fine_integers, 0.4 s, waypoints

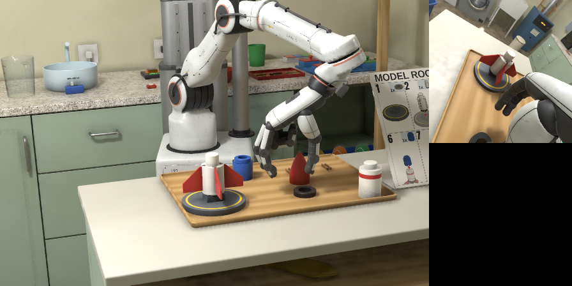R 608 258 76, -3 5 -100, -7 -100 -5, 66, tips 21 23 176, 33 109 178, 9 110 178, -14 57 94, -30 55 84. Base. Camera 2207 110 602, -96 -2 -28, -1 100 -3
60780,25754,7628,-30907,1018,415,6566,2138,2261,17649,3333,10941,17756,855,10973,17765,-1430,5700,9371,-3027,5511,8442,0,0,0

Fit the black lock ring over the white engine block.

60199,28905,6047,-31099,-3688,-29,6607,2148,2229,17650,3345,11005,17785,858,10994,17771,-1438,5693,9368,-3046,5514,8447,-23,48,0
